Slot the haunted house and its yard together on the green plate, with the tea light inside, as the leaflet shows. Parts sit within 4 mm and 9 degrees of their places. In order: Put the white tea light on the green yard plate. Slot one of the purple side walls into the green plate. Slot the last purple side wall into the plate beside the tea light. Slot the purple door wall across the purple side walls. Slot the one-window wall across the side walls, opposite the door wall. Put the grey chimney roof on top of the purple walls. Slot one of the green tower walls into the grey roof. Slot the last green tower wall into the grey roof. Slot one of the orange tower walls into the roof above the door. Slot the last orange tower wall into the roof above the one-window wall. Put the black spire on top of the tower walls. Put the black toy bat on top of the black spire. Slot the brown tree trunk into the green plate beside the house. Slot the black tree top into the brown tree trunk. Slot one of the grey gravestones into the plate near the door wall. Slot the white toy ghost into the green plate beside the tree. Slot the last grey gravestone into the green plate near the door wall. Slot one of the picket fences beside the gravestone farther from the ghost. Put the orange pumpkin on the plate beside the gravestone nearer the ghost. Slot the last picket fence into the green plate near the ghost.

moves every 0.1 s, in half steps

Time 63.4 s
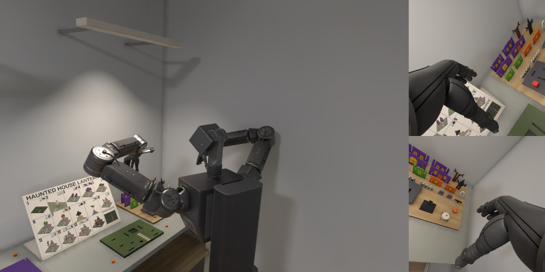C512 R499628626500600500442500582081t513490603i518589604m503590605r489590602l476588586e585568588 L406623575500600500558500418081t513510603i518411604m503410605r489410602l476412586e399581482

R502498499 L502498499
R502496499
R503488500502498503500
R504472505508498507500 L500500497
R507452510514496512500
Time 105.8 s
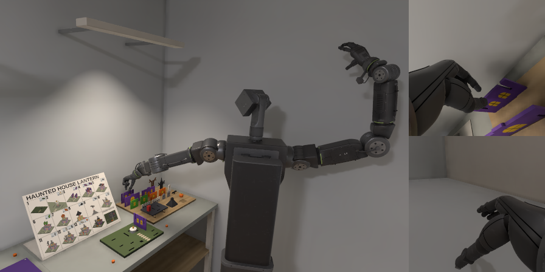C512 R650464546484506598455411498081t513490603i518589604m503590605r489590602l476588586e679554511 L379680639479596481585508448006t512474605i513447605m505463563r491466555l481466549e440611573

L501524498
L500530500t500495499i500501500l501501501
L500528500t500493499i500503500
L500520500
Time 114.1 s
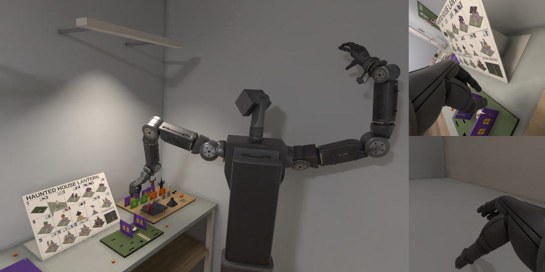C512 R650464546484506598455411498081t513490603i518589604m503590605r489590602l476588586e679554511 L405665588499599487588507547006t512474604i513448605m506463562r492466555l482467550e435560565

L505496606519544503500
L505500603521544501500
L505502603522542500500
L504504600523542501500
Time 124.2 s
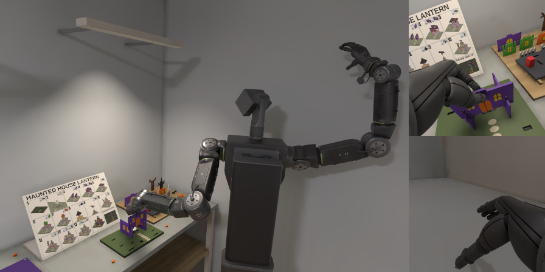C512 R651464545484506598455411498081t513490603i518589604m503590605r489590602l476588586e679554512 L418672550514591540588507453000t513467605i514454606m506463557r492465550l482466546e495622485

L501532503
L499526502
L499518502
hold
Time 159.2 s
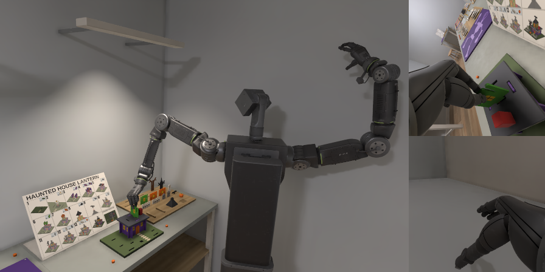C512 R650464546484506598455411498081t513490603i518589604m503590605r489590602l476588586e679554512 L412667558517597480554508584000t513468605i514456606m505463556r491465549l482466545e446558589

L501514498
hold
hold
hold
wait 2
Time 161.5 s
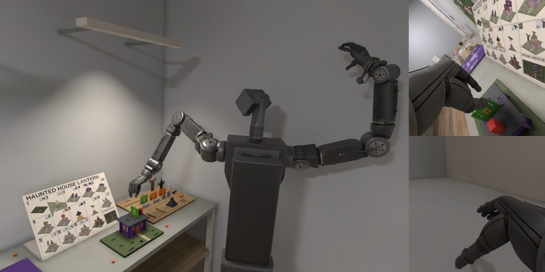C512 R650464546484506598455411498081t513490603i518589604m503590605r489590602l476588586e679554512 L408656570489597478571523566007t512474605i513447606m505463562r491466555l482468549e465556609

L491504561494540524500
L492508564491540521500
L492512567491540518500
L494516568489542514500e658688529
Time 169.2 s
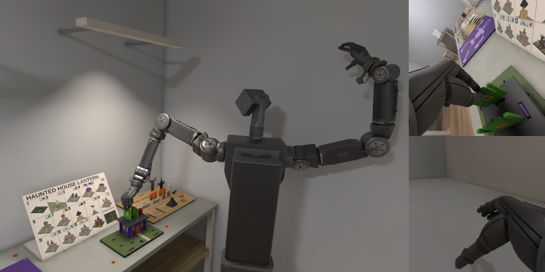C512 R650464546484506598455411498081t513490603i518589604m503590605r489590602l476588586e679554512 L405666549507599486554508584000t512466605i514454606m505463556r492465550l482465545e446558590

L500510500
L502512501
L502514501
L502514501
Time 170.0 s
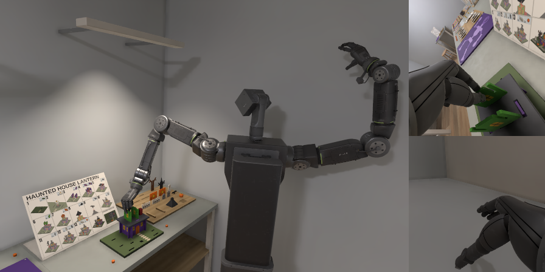C512 R650464546484506598455411498081t513490603i518589604m503590605r489590602l476588586e679554512 L406669549507599487554507584000t512466605i514454606m505463556r492465550l482465545e445561589

hold
hold
hold
hold
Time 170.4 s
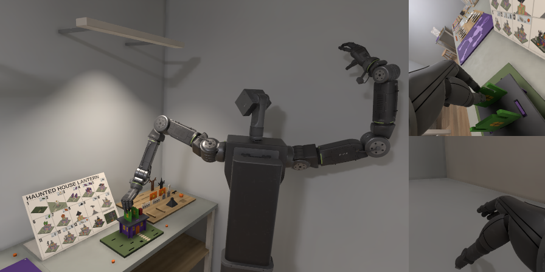C512 R650464546484506598455411498081t513490603i518589604m503590605r489590602l476588586e679554512 L406669549507599487554507584000t512466605i514454606m505463556r492465550l482465545e445561589

hold
Lt501495499i501505499
L500498500t500499500i500501500
Lt500501500i500499500
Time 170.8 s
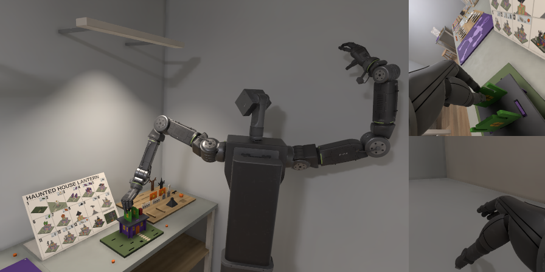C512 R650464546484506598455411498081t513490603i518589604m503590605r489590602l476588586e679554512 L406669549507599487554507584000t512467605i514453606m505463556r492465550l482465545e445560589

L500498500t500502500i500499500
Lt500502499i500498499
L499496497t500502500i499495500
L499494497t500507499i498487500m500500503r500500502l500501502
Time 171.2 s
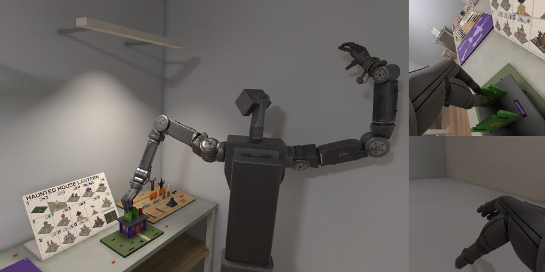C512 R650464546484506598455411498081t513490603i518589604m503590605r489590602l476588586e679554512 L405669549507599487554507584000t512470605i514455606m505463556r492465550l482465545e445560589

L501490498t501507499i498485499m500500505r500500503
L500476500t501504499i500494498m500500505l500500502
L499464502i500501499m500500502r500500502l500500501
L492460512501504506500t500499500m500500502r500500502l500500501
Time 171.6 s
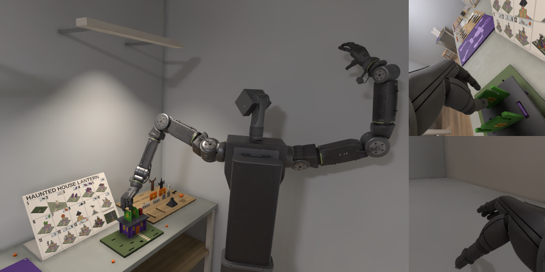C512 R650464546484506598455411498081t513490603i518589604m503590605r489590602l476588586e679554512 L405666549507599487554507584009t513475604i513444605m505463560r492466553l481466547e446557589

L483464530502508511500l500500501
L469474551503514521500l500500501
L456484574504520527500m500500501r500501501l501501502
L448492590504528531500l501501502
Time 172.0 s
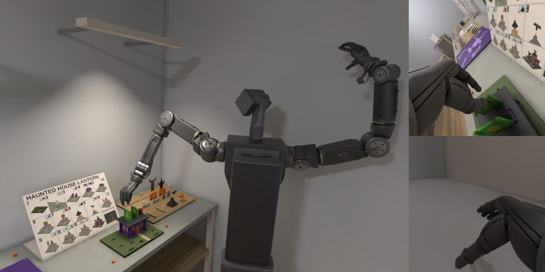C512 R650464546484506598455411498081t513490603i518589604m503590605r489590602l476588586e679554512 L400660556497599489558511580007t513474604i513447606m505463562r492466554l481466548e452556596

L449500600504532534500
L452506607504534534500
L459510611503534533500
L464514615502536530500
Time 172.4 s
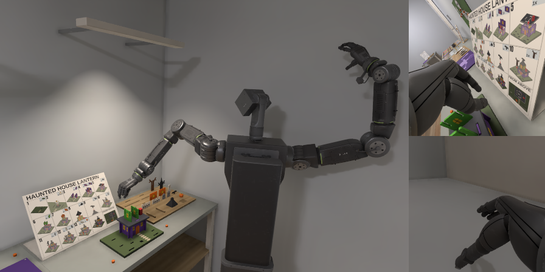C512 R650464546484506598455411498081t513490603i518589604m503590605r489590602l476588586e679554511 L391660574475597493569522569007t513475605i513447606m505464562r492467555l482467550e467572614

L467516617500540529500
L475518620500542526500
L483520622497544522500
L490522625497544519500
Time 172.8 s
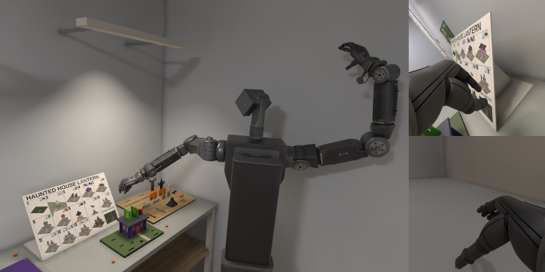C512 R650464546484506598455411498081t513490603i518589604m503590605r489590602l476588586e679554511 L385663594460592500579534551007t513475605i513447606m505464562r492467555l482467550e485595621

L499522626496546517500
L509522625496548514500
L521522626495548508500
L532522623495548504500e557586468
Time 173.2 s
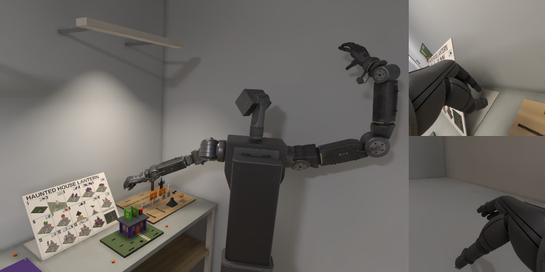C512 R650464546484506598455411498081t513490603i518589604m503590605r489590602l476588586e679554511 L386667615454589509586542528007t513475605i513447606m505464562r492467555l482467550e496612618

L541522620494548498500
L552522615494548494500
L560522610495548490500
L566520605498548484500
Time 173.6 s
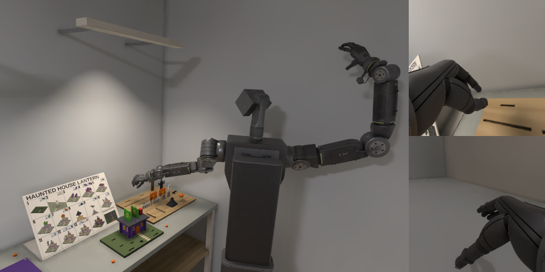C512 R651464546484506598455411498081t513490603i518589604m503590605r489590602l476588586e679554511 L395671635461590517592540502007t513475605i513447606m505464562r492467555l482467550e504623613

L572520599498546482500
L578520593498544477500
L581518588499542476500
L584518583501540472500
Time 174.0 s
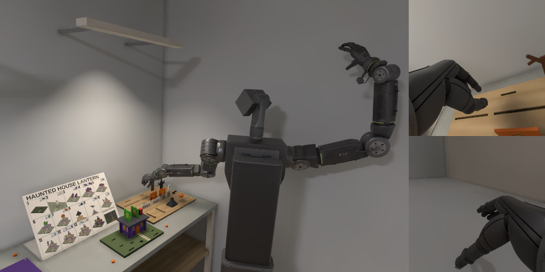C512 R651464546484506598455411498081t513490603i518589604m503590605r489590602l476588586e679554511 L408676651478595523593528478007t513475605i513447606m505464562r492467555l482467550e508627610

L585518579502540471500
L585520572504536469500
L580522564502534471500
L565522550504526476500
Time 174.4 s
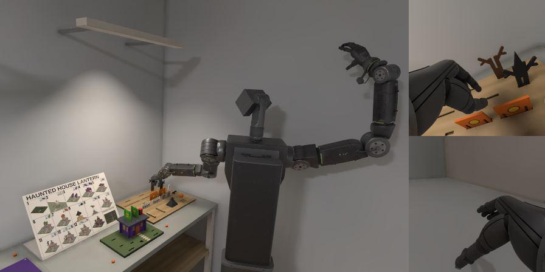C512 R651464546484506598455411498081t513490603i518589604m503590605r489590602l476588586e679554511 L424681664499597526590512458007t513475605i513447606m505464562r492467555l482467550e510627610

L548520536503520481500
L527514520
hold
hold
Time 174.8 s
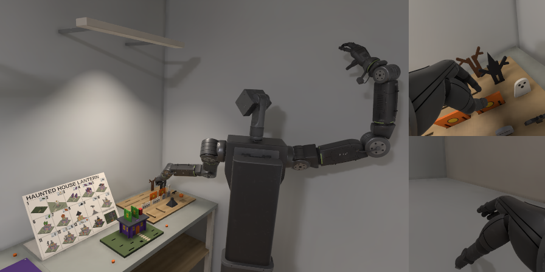C512 R651464546484506598455411498081t513490603i518589604m503590605r489590602l476588586e679554511 L431684669510596527587505451007t513475605i513447606m505464562r492467555l482467550e510627610

hold
hold
L497506498
L497516498
L497526498
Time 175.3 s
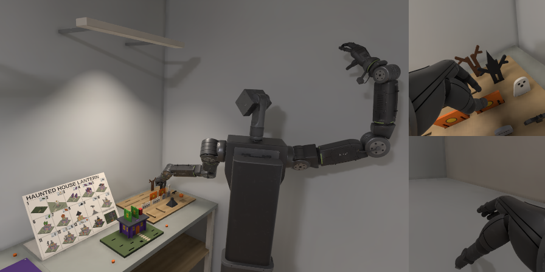C512 R651464546484506598455411498081t513490603i518589604m503590605r489590602l476588586e679554511 L431685669510596527587505451007t513475605i513447606m505464562r492467555l482467550e509628610

L497532498t500497500i500503500e486506496
L497528498t500495500i501506500
L498520499t500495500
L498512499t500495500i501506500
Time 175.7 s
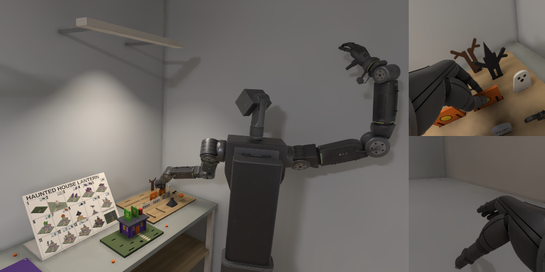C512 R651464546484506598455411498081t513490603i518589604m503590605r489590602l476588586e679554511 L430690669510596527587505451000t513470605i514452606m505464562r492467555l482467550e507629609

Lt500495500i501506500
Lt500495500
Lt500499499i500503499
L498498499t501494497i501507497m500500499r500500499l500500499
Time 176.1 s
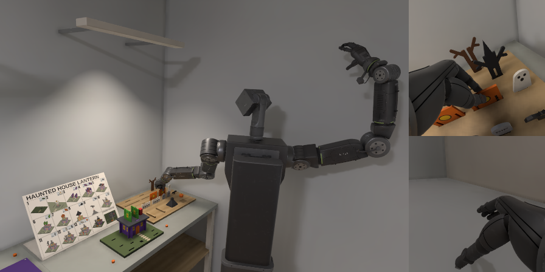C512 R651464546484506598455411498081t513490603i518589604m503590605r489590602l476588586e679554511 L430690669510596527587505451000t513468605i514455606m505463562r492467555l482467550e507629609

L498494499m500500497r500500498l500500498
L498476499t501492498i501507498r500500497
L499456497m500500497l501500498
L499434497m500500497r500500498l501500498
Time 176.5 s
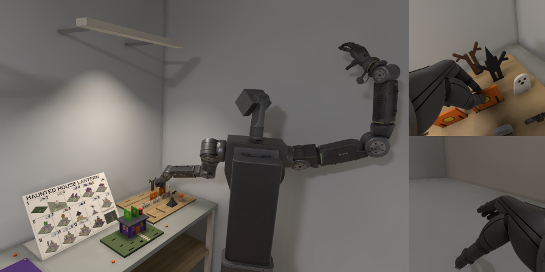C512 R651464546484506598455411498081t513490603i518589604m503590605r489590602l476588586e679554511 L430687669510596527587505451000t513468604i514455606m505463559r492467553l482467548e508628610

L497422493503500499500r500500498
L492420476509502501500
L486424455515502503500
L476430423522502507500t500494498m500500499r500499499l500499499e522514488
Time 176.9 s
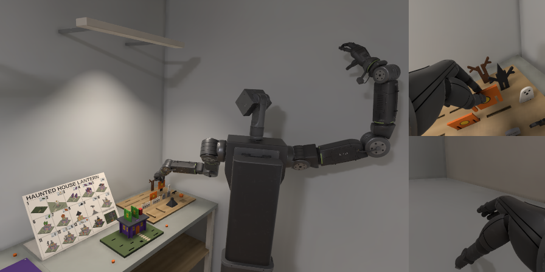C512 R651464546484506598455411498081t513490603i518589604m503590605r489590602l476588586e679554511 L429673664509594532586509450000t513468605i514455606m505463557r492467551l483467546e512626611

L470434399528502509500
L466440383530500510500
L465444374528502509500
L465450370526502507500e480538468
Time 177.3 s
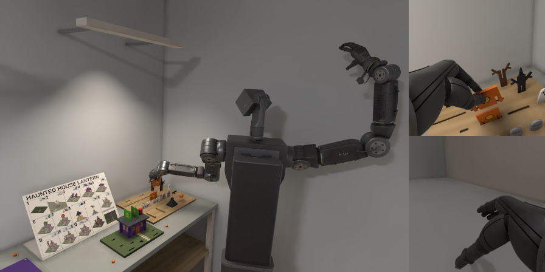C512 R651464546484506598455411498081t513490603i518589604m503590605r489590602l476588586e679554511 L424662646504588547585521452000t512468605i514455606m505463556r492466550l482466545e514631607

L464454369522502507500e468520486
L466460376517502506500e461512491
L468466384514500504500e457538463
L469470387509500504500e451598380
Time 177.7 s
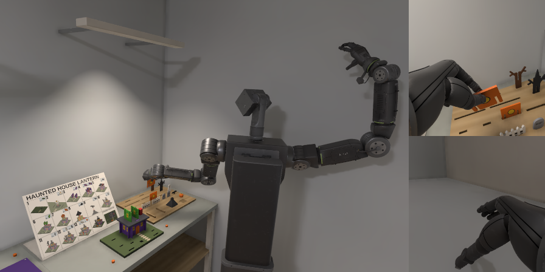C512 R651464546484506598455411498081t513490603i518589604m503590605r489590602l476588586e679554511 L419656628502584555584528454000t512468605i514455606m505463556r492466550l482466545e508635603

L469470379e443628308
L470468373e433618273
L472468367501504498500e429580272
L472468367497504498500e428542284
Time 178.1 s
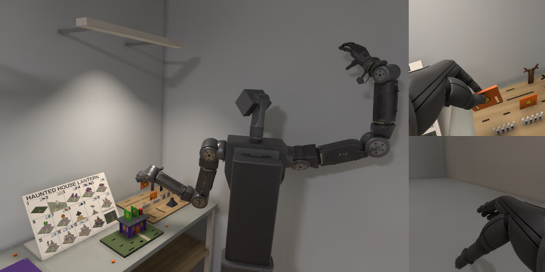C512 R650464546484506598455411498081t513490603i518589604m503590605r489590602l476588586e679554511 L413650605501583556584530454000t512468605i514455606m505463556r492466550l482466545e498654571

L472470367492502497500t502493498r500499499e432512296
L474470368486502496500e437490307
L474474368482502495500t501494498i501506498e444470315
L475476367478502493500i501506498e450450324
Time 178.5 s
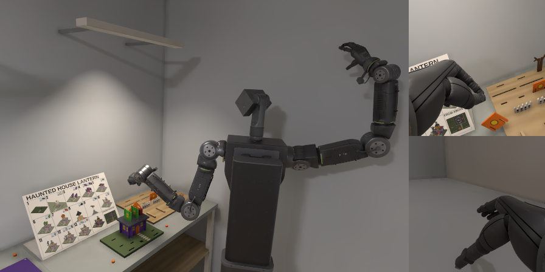C512 R651464546484506598455411498081t513490603i518589604m503590605r489590602l476588586e679554511 L409646585503587550584525451000t513466604i514457605m505463556r492465550l482466545e487655537

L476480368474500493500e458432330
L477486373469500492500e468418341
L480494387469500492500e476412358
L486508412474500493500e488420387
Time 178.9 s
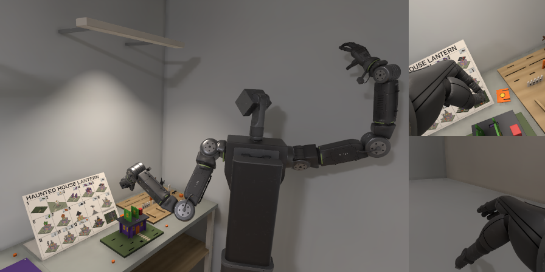C512 R650464545484506598455411498081t513490603i518589604m503590605r489590602l476588586e679554512 L406644561508594534584512447000t512466604i514457605m505463556r492465550l482466545e481642510

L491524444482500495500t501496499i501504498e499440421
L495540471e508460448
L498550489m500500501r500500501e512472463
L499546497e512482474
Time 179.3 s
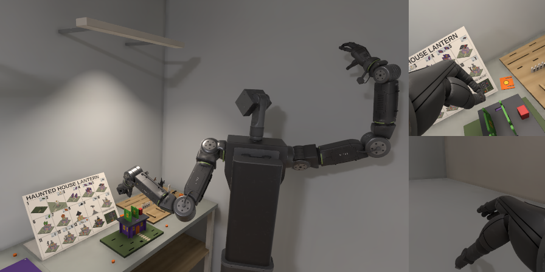C512 R650464545484506598455411498081t513490603i518589604m503590605r489590602l476588586e679554511 L405650555510596528584507447000t513466604i514457605m505463556r492465550l482466545e482634499

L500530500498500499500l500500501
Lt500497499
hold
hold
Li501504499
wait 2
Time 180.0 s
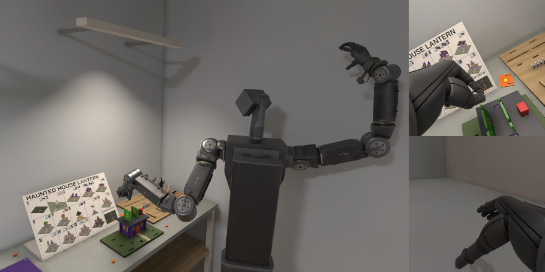C512 R650464545484506598455411498081t513490603i518589604m503590605r489590602l476588586e679554511 L405653555510596527584506447000t512466604i515457605m505463557r492465551l482466546e483633497

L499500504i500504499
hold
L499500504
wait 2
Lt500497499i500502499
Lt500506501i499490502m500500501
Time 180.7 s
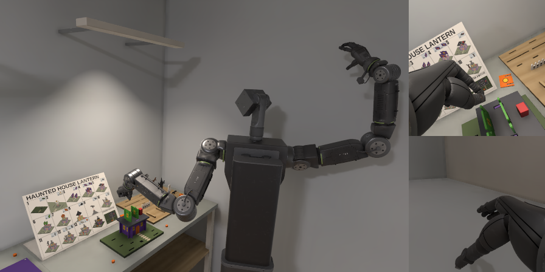C512 R650464545484506598455411498081t513490603i518589604m503590605r489590602l476588586e679554511 L405653556510596527584506447000t512466604i514458605m505463557r492465551l482466546e482633497

Lt500522503i498476503m500500503r500500501
Lt499532502i497458500m500500504r500501503l500500501
Lt501534499i499464498m500500504r500502503l500501502
Lt501528496i500473495m500500502r500502503l500501503
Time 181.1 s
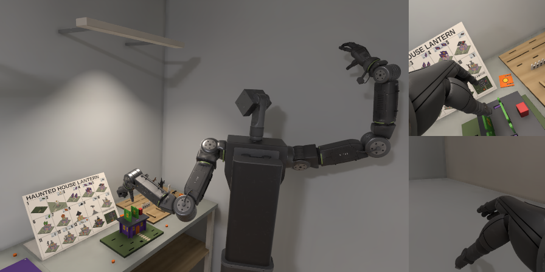C512 R650464545484506598455411498081t513490603i518589604m503590605r489590602l476588586e679554511 L405653556510596527584506447031t512489607i512429608m505464560r492466552l482466547e482633497

Lm500500502r500500502
Lm500500501
Lt500502499l500500501
L498496506499500502500t500496501i500504500
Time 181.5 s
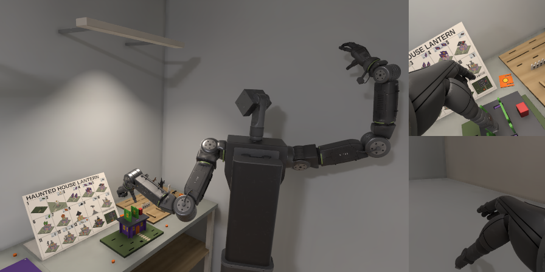C512 R650464545484506598455411498081t513490603i518589604m503590605r489590602l476588586e679554511 L405653556510596527584506447059t513511603i512414605m505464562r492466555l482467549e482633497

L495488516495504504500t500494501
L488488533488508507500t500493502i500502501
L481496552479514510500t500491502i500502500m500500498r499500499l501500498
L474512569473518516500t500497500i500498499m500499500r500500501l501500500
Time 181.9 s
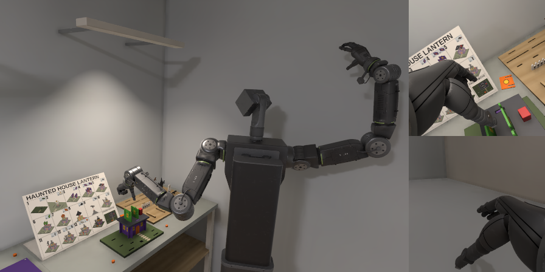C512 R651464545484506598455411498081t513490603i518589604m503590605r489590602l476588586e679554511 L403651560508597522582506443049t513503605i512420606m505464562r492466555l482467550e478631498

L471528581468520520500t500496500m500500499r499500500
L468542589467522521500t500503499i500497499m500500501r500500501l500500501
L469556592468522524500t500502499i500499499
L469568592466524526500
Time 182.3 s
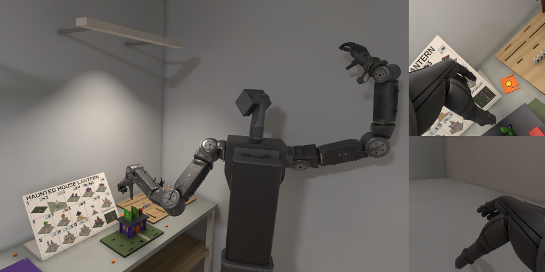C512 R650464545483506598455411498081t513490603i518589604m503590605r489590602l476588586e679554511 L398658573498600503574503433049t513502605i513419605m505463562r492466555l482467550e467631505

L470582590468524527500
L470596586471524526500
L475608579474522526500
L478616567478518524500
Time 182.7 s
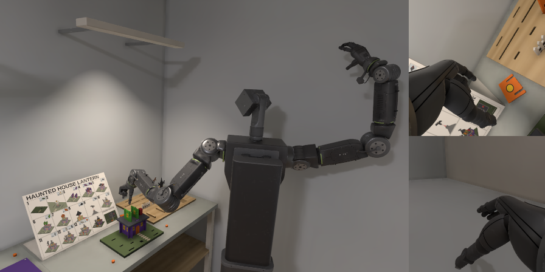C512 R650464546483506598455411498081t513490603i518589604m503590605r489590602l476588586e679554511 L392673587483598486564501423049t513503604i513419605m505463562r492466555l482467550e460633516

L485618552484514518500
L490610537490510512500
L496592521495506508500
L499566509
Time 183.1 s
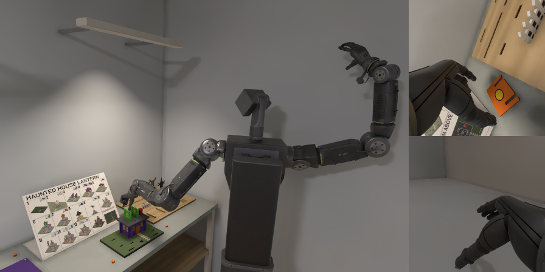C512 R650464546483506598455411498081t513490603i518589604m503590605r489590602l476588586e679554511 L389691594473594480559499419049t513503604i513419605m505463562r492466555l482467550e460637526

L501536503
hold
hold
hold
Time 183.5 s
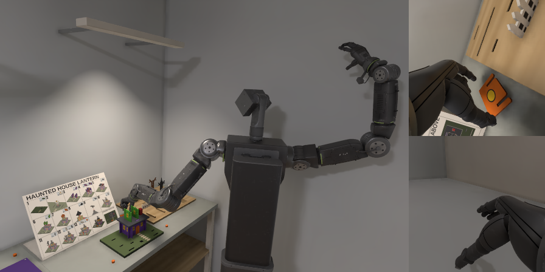C512 R650464546484506598455411498081t513490603i518589604m503590605r489590602l476588586e679554511 L389696594472594480558500419049t513503604i513419605m505463562r492466555l482467550e461639528

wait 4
L501500498
hold
hold
hold
L499508502
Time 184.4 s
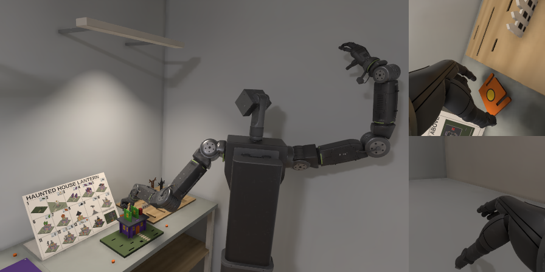C512 R650464546484506598455411498081t513490603i518589604m503590605r489590602l476588586e679554511 L389696594472594480558500419049t513503604i513419605m505463562r492466555l482467550e461639528

L499516502500502500500
L499526502
L500530500
L500524500
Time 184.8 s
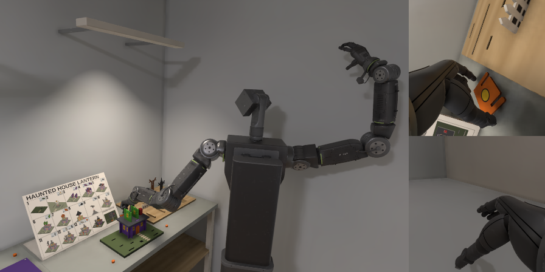C512 R650464546484506598455411498081t513490603i518589604m503590605r489590602l476588586e679554511 L389700594472594480558500418049t513503604i513419605m505463562r492466555l482467550e461639529

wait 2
L502502501
hold
Lt500499499i500502498
L500504500t500495495i500509490
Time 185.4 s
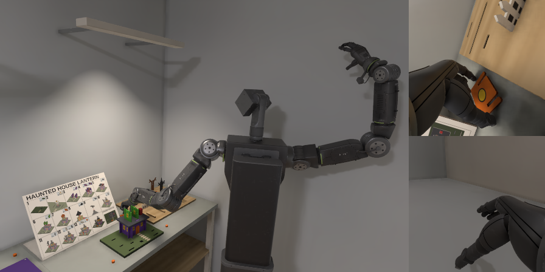C512 R650464546484506598455411498081t513490603i518589604m503590605r489590602l476588586e679554511 L389701594472594480558500418049t513503604i512419605m505463562r492466555l482467550e461640530

Lt500490489i500510488
L499506502t501489495i500504499
L499506502t500492498i500503501m500500497r500500498l500500498
Lt500495499i501504500
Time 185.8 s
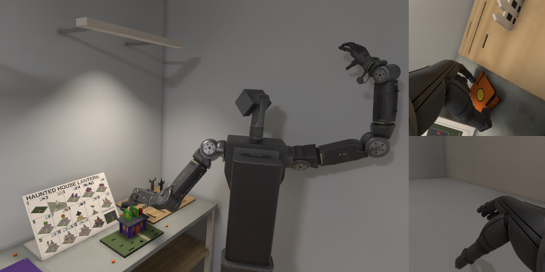C512 R650464546484506598455411498081t513490603i518589604m503590605r489590602l476588586e679554511 L389702594472594481557500418035t513493597i512427599m505463562r492466555l482467550e461640530

Li501506496r500500497l501500498
Lm500500497l501500498
Li500505499r500500498
L500498500m500500497r500500498l500500498
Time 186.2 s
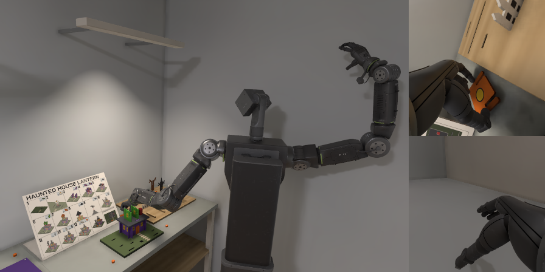C512 R650464546484506598455411498081t513490603i518589604m503590605r489590602l476588586e679554511 L389702594472594480557500418036t512493596i512428596m505463558r492466552l483467547e461640530

L500496500t501495499m500500497r500500498l500500498
L500490500
L500484500r500499498l500499498
L503470499t500498500i501502499m500499499
